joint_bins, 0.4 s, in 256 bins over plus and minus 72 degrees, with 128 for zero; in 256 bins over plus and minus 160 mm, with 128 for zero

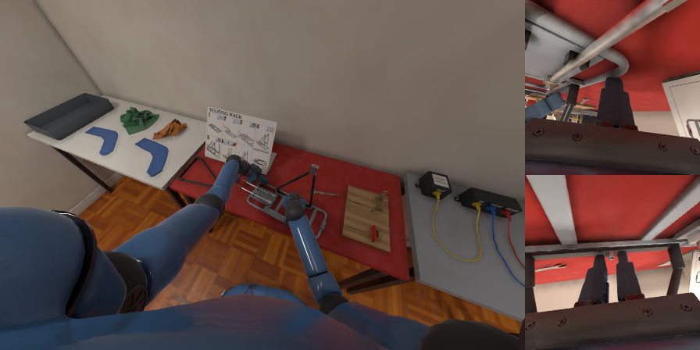R joints -24 4 92 -24 -53 33, 592 -67 33, 74 -2 -67, 3 100 0, 16. L joints 3 40 38 46 -75 -94, 669 88 28, 14 -69 -71, 98 18 1, 0. Torso joints 645. Base. Camera 102 12 805, 61 10 -78, 17 -99 0

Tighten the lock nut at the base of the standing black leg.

129 128 128 130 129 125 0 128 128 128 128 128 128 0 128 128 128 128
